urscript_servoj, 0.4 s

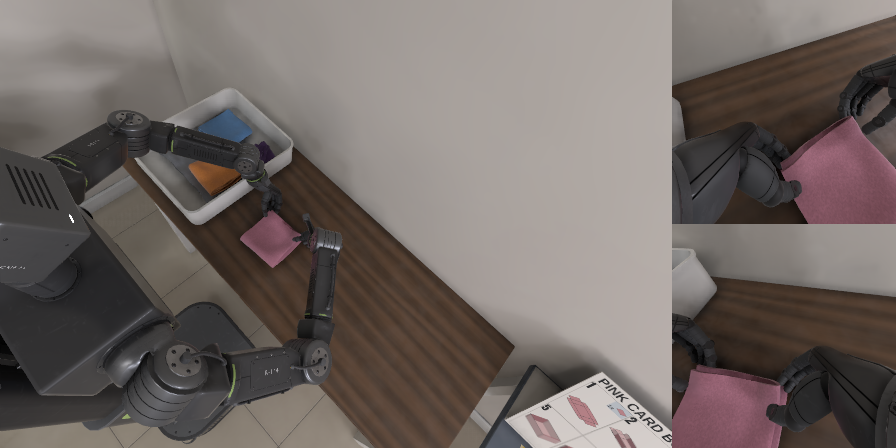R joints 39 27 -51 85 59 -68 60, 514 -47 839, -42 58 -70, 85 -2 -52, 24, tips 13 21 104, 17 58 105, 3 58 105, -11 58 102, -23 59 92. L joints 61 37 -84 84 82 -55 53, 504 80 839, -51 -44 -74, -85 10 52, 25, tips 13 -21 104, 18 -58 105, 4 -58 105, -11 -59 102, -23 -60 92. Torso joints 760. Base. Camera 188 -357 1828, 40 24 -89, 70 -70 13
servoj([0.6756, 0.4734, -0.8823, 1.4872, 1.0337, -1.1874, 1.0390]) # right
rq_move(179) # right
set_thumb([0.013, 0.021, 0.104]) # right
set_index([0.017, 0.058, 0.105]) # right
set_middle([0.003, 0.058, 0.105]) # right
set_ring([-0.011, 0.058, 0.102]) # right
set_little([-0.023, 0.059, 0.092]) # right
servoj([1.0683, 0.6436, -1.4678, 1.4689, 1.4270, -0.9527, 0.9259]) # left
rq_move(177) # left
set_thumb([0.013, -0.021, 0.104]) # left
set_index([0.018, -0.058, 0.105]) # left
set_middle([0.004, -0.058, 0.105]) # left
set_ring([-0.011, -0.059, 0.102]) # left
set_little([-0.023, -0.060, 0.092]) # left
set_torso([0.760])
set_base([0.000, 0.000, 0.0000])

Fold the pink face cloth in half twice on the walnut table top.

servoj([0.7749, 0.5346, -0.9685, 1.5983, 0.9657, -1.2324, 1.0807]) # right
rq_move(142) # right
set_thumb([0.013, 0.014, 0.104]) # right
set_index([0.017, 0.064, 0.105]) # right
set_middle([0.003, 0.064, 0.105]) # right
set_ring([-0.011, 0.065, 0.103]) # right
set_little([-0.023, 0.066, 0.092]) # right
servoj([1.1352, 0.7117, -1.4779, 1.6068, 1.2983, -0.9790, 0.9908]) # left
rq_move(152) # left
set_thumb([0.012, -0.016, 0.104]) # left
set_index([0.018, -0.061, 0.105]) # left
set_middle([0.004, -0.062, 0.105]) # left
set_ring([-0.011, -0.062, 0.102]) # left
set_little([-0.023, -0.064, 0.092]) # left
